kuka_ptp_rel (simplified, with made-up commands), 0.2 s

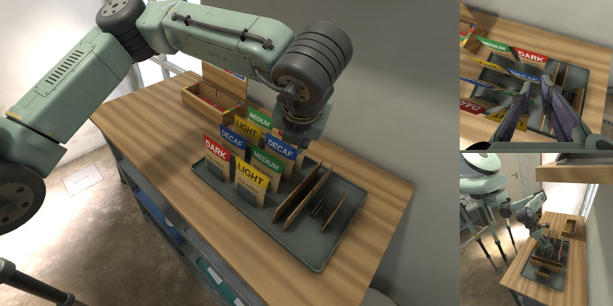R joints -8 113 81 105 -86 -100 76, 653 -332 179, 50 7 -87, 14 -99 0, 18. Torso joints 618. Base. Camera 268 -412 502, 59 39 -71, 56 -83 2

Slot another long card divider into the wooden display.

PTP_REL {A1 2.90, A2 -0.75, A3 0.02, A4 -0.17, A5 -0.51, A6 2.27, A7 3.98}
